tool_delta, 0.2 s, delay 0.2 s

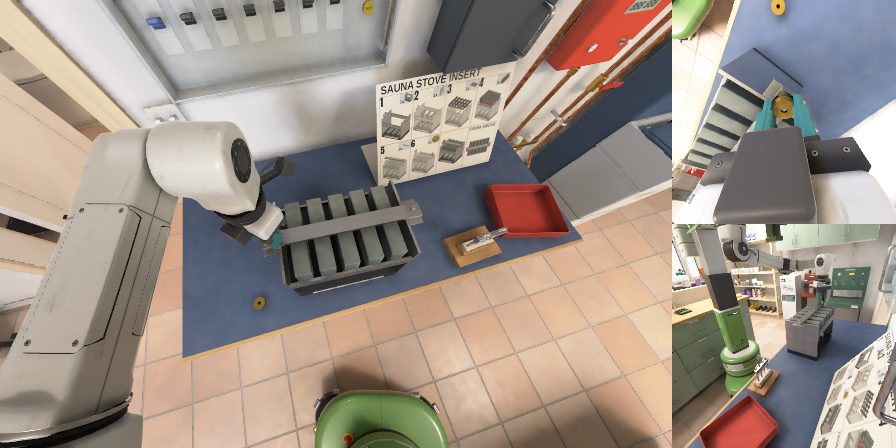R -133 412 156, 0 100 0, -88 0 48, 27. Camera 649, 0 91 41, 100 0 0

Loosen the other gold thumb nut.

R502501499500500492510
